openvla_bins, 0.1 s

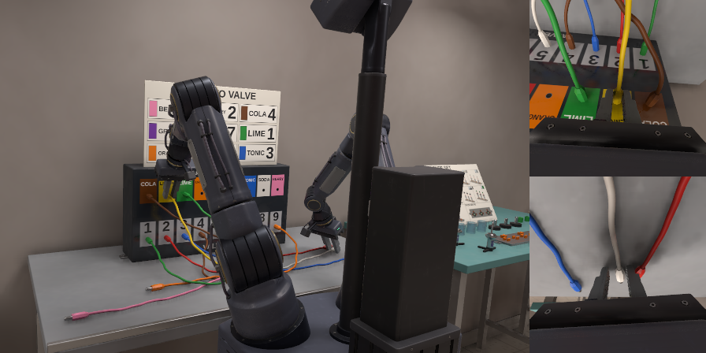R 240 250 1564, 33 81 49, -70 -14 70, 26. L -290 53 1359, -31 76 57, -86 3 -51, 14. Base. Camera 475, 5 -99 -14

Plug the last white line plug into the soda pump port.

129 128 129 128 128 128 61 128 128 128 128 128 128 1 128 128 128
